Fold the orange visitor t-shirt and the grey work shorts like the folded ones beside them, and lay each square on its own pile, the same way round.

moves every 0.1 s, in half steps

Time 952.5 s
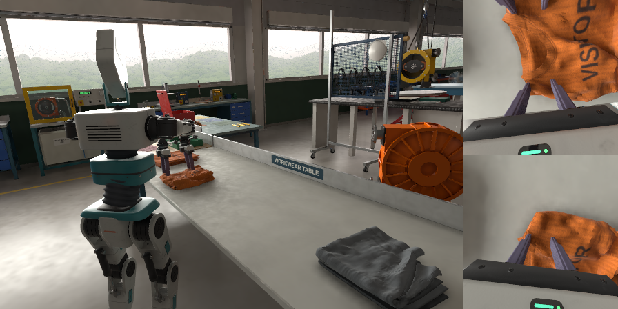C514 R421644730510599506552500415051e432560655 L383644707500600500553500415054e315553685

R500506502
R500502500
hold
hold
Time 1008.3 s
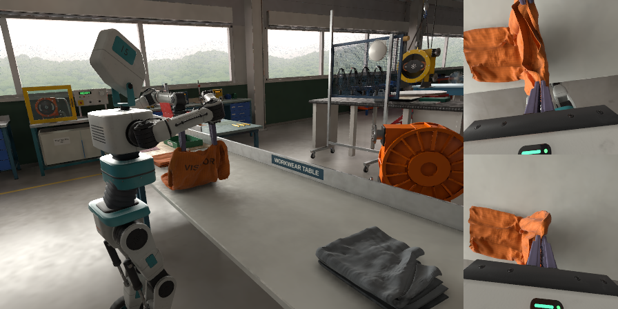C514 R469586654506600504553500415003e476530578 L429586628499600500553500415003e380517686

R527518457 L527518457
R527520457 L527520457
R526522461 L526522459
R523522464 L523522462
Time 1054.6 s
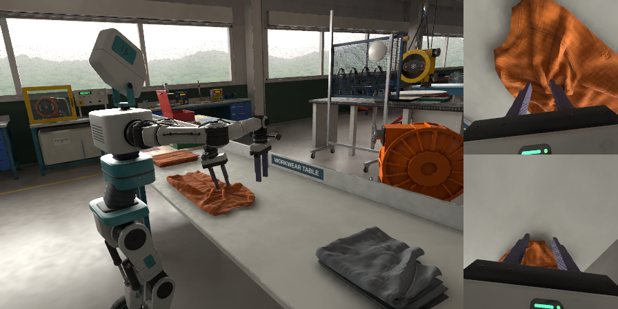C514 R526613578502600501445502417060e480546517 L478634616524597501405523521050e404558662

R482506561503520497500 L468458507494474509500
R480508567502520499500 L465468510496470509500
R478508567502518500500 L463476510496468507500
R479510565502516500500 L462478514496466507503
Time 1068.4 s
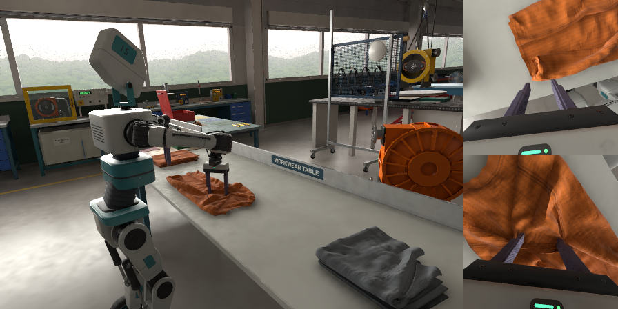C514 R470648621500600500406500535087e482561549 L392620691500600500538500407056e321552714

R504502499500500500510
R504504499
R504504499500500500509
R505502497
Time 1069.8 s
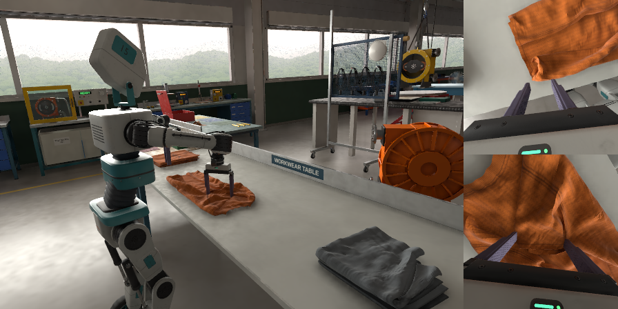C514 R473648620500600500406499535126e482561548 L392620691500600500538500407056e321552714

R502484500 L505504497500498500494
R502470500 L507506496500496500500
R501458502500500502494 L509510496500494500486
R503450503500500502495 L514514495500492500500
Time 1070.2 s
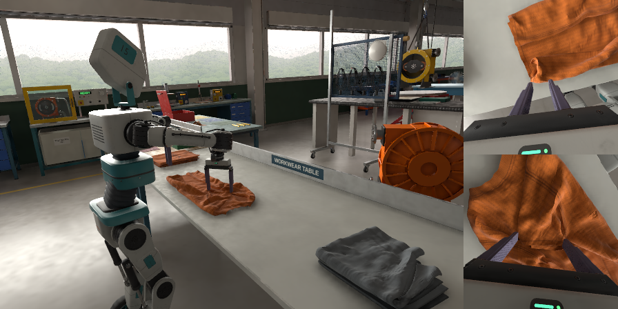C514 R473641620500600500406499535120e483558547 L394621690500600500541500409042e323553714

R507450506498498500490 L516516492500492500494
R512462509498490500500 L519516490501492502500
R517478514500480500477 L521516489503492503495
R527486525500472500500 L524514487505494503500
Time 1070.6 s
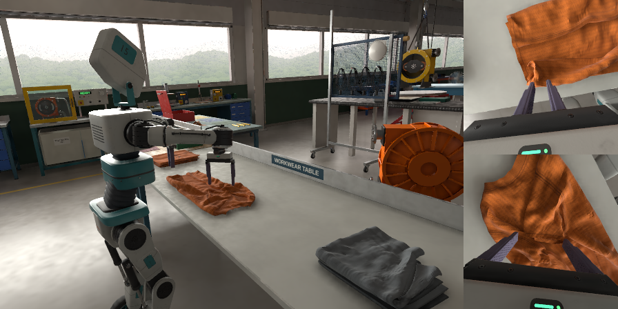C514 R477633623500600500403500525109e483555548 L399625688498600502546502411031e329555714

R535490533500470500464 L526512487507494504495
R544492541500470500500 L524512487507494504500e546500498
R549492544500470498487 L523512489507494504495
R553492547500470498500 L523512491508494502500
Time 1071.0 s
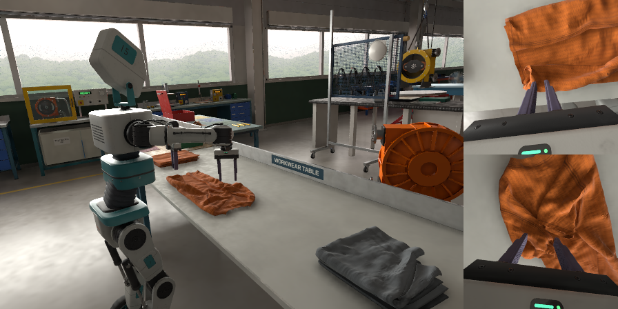C514 R486631632500600500400500502071e482554557 L404627685495600507550509414021e339556714

R555494548500470498488 L519514490506494501495
R554498543500470498500 L516518493505494503500
R554502539500470498495 L514520495505496503500
R559516538500470498500 L511524498505498503500
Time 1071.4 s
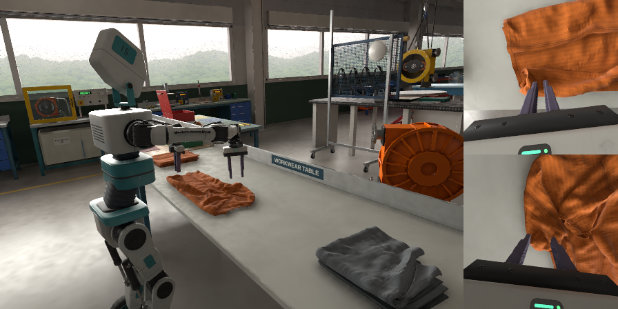C514 R498631642500600499402500480054e479554568 L407632684492599511553514416016e346558712

R559530538500472498500 L508528502
R541540526500478498500 L504534501502500500500
R520544511500484498500 L502538500
R507546504 L500540498
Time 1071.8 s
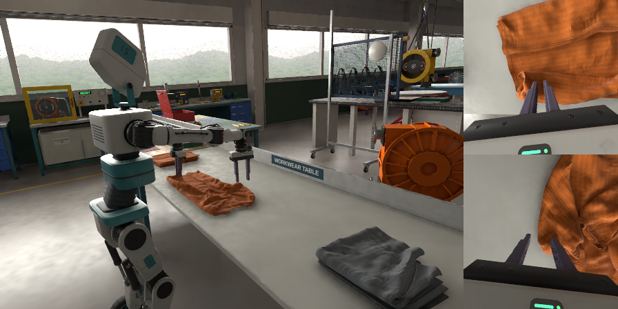C514 R506640646500600499406500465054e473559580 L408639684491599513553516417016e349561711

R504542501 L500536498
R502530500 L500528500
R500518500 L500518500
R500510500
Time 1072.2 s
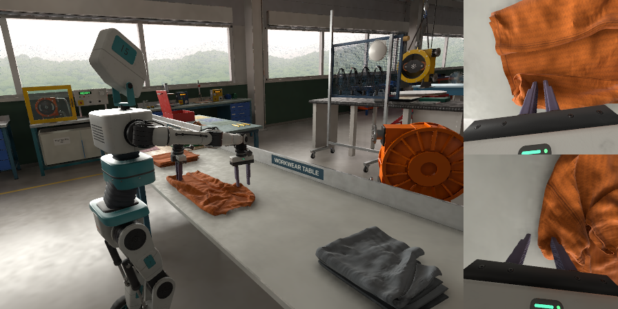C514 R506646646501600500406501465054e471562581 L408645684491599513553515417016e349564710

L500502500
L501500502502500500497
L500500502502500500496
L500500500500500500508
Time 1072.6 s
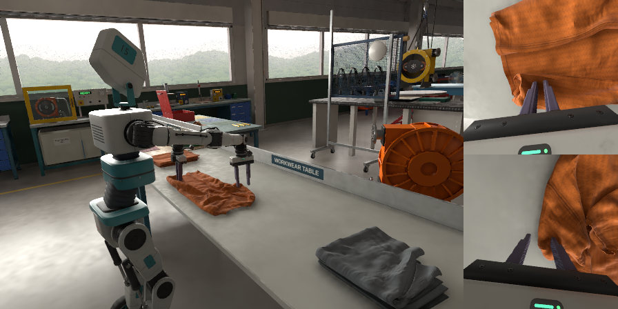C514 R506646646501600500406501465054e471562581 L408645684491599514553516417016e349565710

hold
hold
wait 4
R500502500 L500504502
R500504500 L500506502
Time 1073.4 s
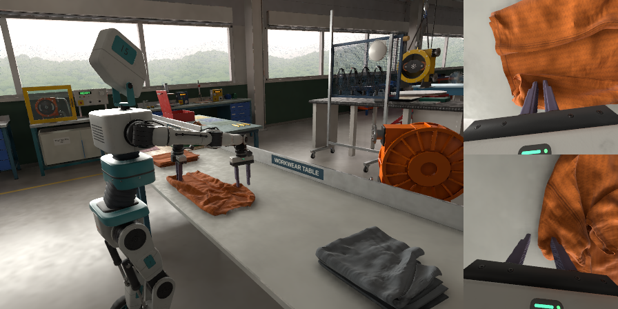C514 R506646646501600500406501465054e471562581 L408645684491599513553516417014e349565710

L498506501
R500502500 L500506500
R500502500 L500506500
L500506500
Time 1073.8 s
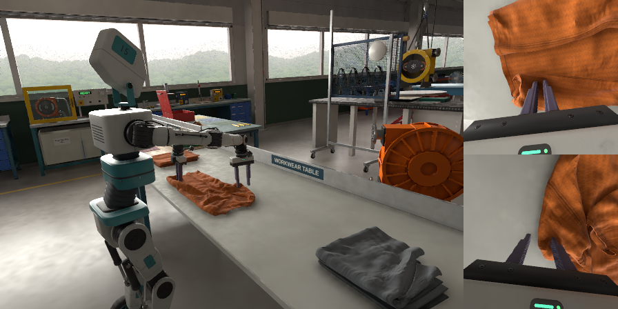C514 R506647646501600500406501465054e471563582 L408646684491599513553516417014e349565710

R500502500
R500502500 L500504500
L500506502
R500502500 L498506501
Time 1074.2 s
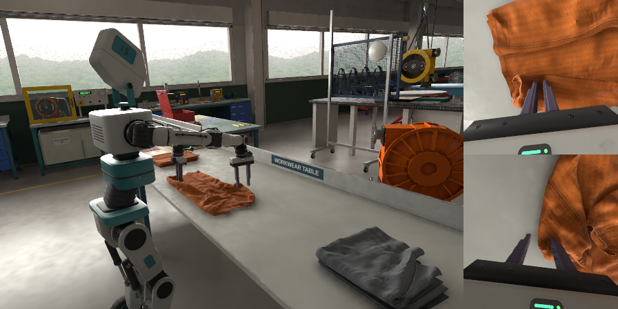C514 R506647646501600500406501465054e471563582 L408648684491599513553516417014e349566710

L498506501
R498502500500500500493 L498504501500500500506
R496502499 L497504503
R497502497500500500488 L496504507500500500513
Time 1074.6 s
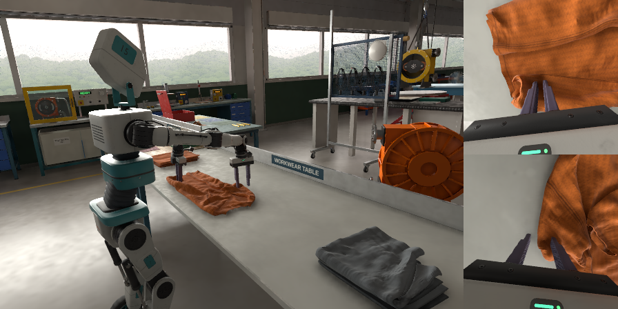C514 R505647646501600500406501465054e471563581 L408648685492599513553516417019e348566710

R494500499 L494504507
R494500499500500500483 L494504507500500500509
R494500499 L494504509
R497500497500500500495 L494506509500500500509
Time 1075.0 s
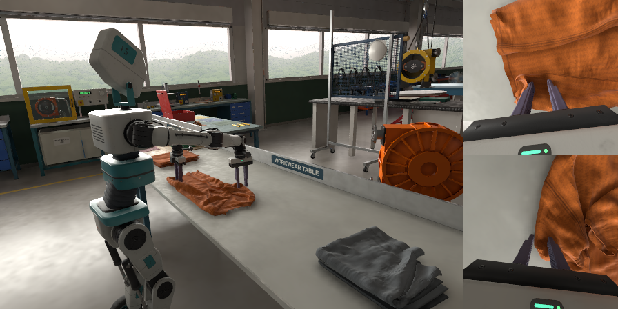C514 R504647646501600500406501465037e472563580 L407648686492599513553515417035e347565711

R496502499 L491506510
R494504499500500502494 L492506508498500500510
R494506499 L491506510496500499500
R494508499500500500496 L491508510496500499511
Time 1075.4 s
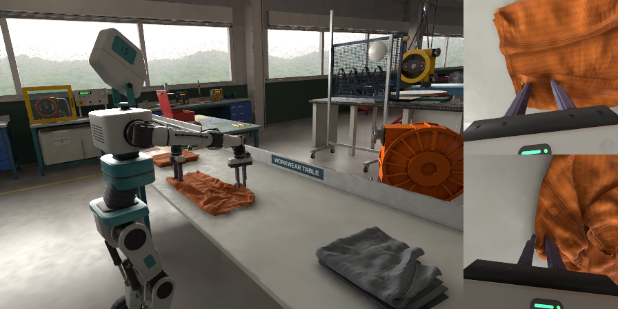C514 R503648645500600500406500465026e472563579 L406647688494599511553512416054e343565711

R494508499 L491506512498500500500
R494506499500500500494 L491506510496500499511
R497504497 L491506512
R497504497500500500495 L493506513498500500510
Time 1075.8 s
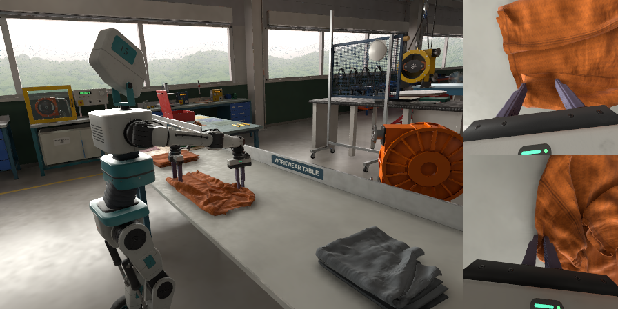C514 R502649645501600500406501465016e473563578 L404647690495600508553509416076e339564712

R495504497 L491506514498500500500
R494504499500500500494 L491506512498500500510
R494506499500500500494 L491506512498500500500
R494504499 L493506511498500500509
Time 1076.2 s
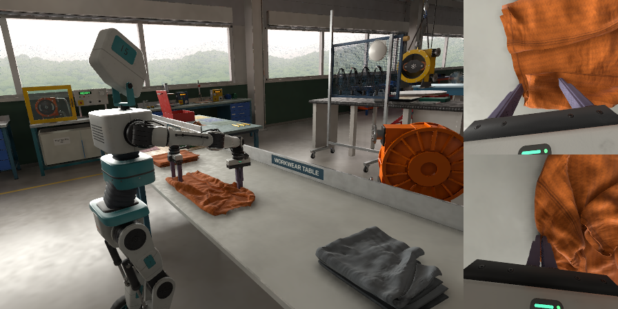C514 R501649645501600500406501466004e474563576 L403648692497600505553506416096e335564713

L493506511
L493506511500500500508
R500506498500500502490 L493506511
L494506509500500502507
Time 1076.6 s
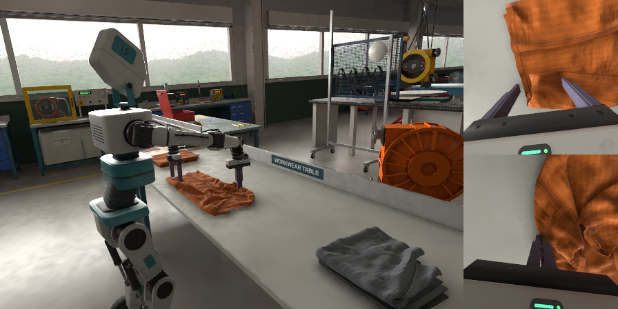C514 R500649644501600500406501466004e474563576 L402648694498600503554504416113e333564713

L493506511
L494508509502500500506
L494506509502500500500
L494506507
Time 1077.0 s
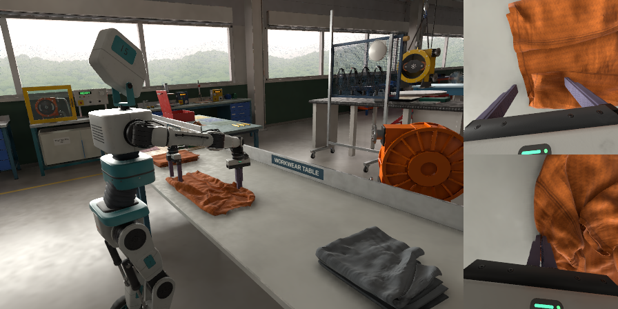C514 R500649644500600501406501466004e474564576 L401648696499600502553503415126e331563713

hold
hold
L498506501
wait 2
R500502498 L498502501
R502498499 L498498501
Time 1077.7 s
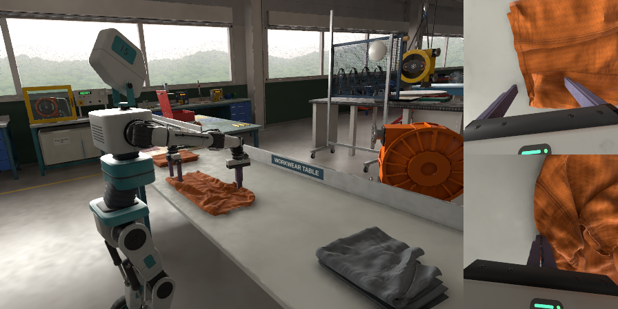C514 R500649644500600500406500466004e474563576 L401648696499600502553503416126e331563713

R504492499499498498500 L498494501
R504484499500498498500 L500488502
R504480499 L500482500
R505474497500498500500 L500476500500500500497
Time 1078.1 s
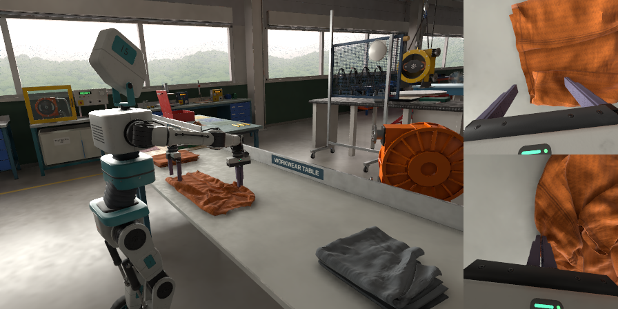C514 R501645644501600500406501465004e475562575 L400645696498600503553504416126e331562713

R505470497 L500474500
R507466496500498498500 L500474500500500500496
R508464494 L500472500
R508458494500498498500 L500472500
